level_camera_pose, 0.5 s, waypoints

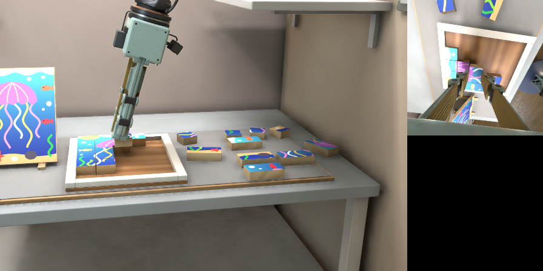R -179 331 1073, -27 96 -6, 21 0 -98, 38. Base. Camera 1164, 1 31 95, 100 -2 0
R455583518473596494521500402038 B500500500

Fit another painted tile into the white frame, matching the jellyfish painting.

R455584518473596494521500402029
